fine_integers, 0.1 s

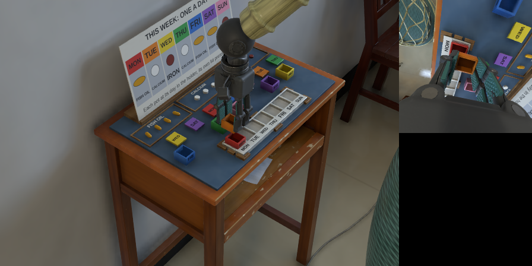R 613 16 878, 0 0 -100, 100 6 0, 39. Camera -178 977 1929, 51 -55 -66, -74 -68 -1
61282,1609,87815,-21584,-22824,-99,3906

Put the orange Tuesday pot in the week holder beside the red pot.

59815,-404,87433,-21581,-22820,4,3140
